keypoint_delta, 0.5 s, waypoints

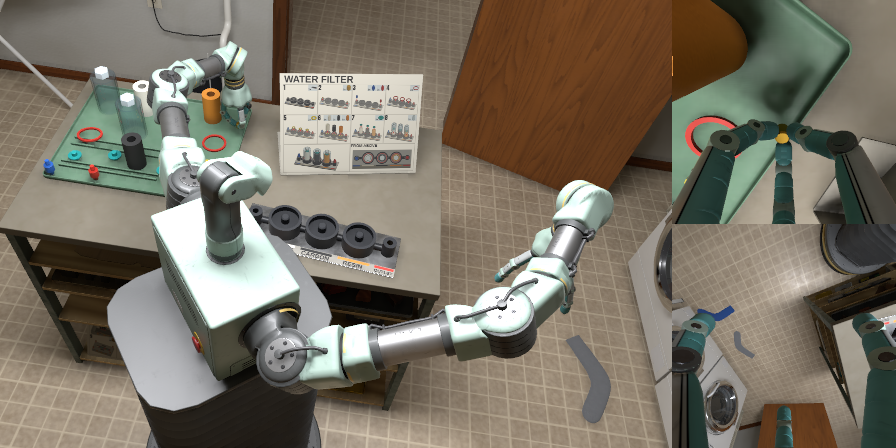R 521 1001 694, 0 100 0, -52 0 85, 142, tips 0 -82 147, 71 41 147, -71 41 147. L -185 1276 1417, 5 100 0, 60 -3 80, 11, tips 0 12 147, 13 -7 146, -11 -7 146. Base. Camera 1321, 7 78 63, 100 -9 0

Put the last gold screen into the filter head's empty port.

R499500499 L520466333494501490507500507t500492496i490507494m510506494
